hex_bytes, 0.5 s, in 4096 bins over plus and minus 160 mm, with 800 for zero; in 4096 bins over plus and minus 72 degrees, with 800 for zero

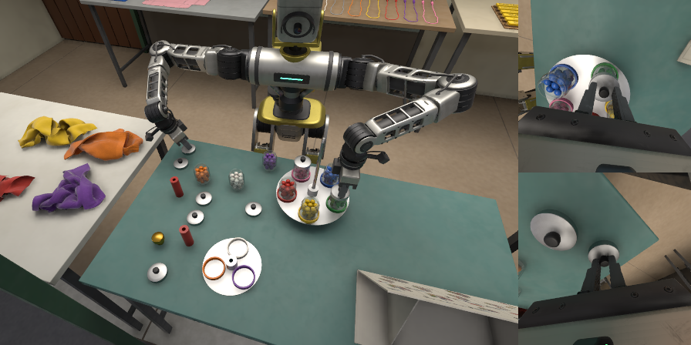R -301 801 835, 28 94 20, -59 0 81, 16. L 241 701 531, 0 100 1, -20 1 -98, 29. Base. Camera 832, -1 76 65, 100 2 0

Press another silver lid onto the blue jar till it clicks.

7C17FB752806800823EA580780275A7F5801800BC2800800800
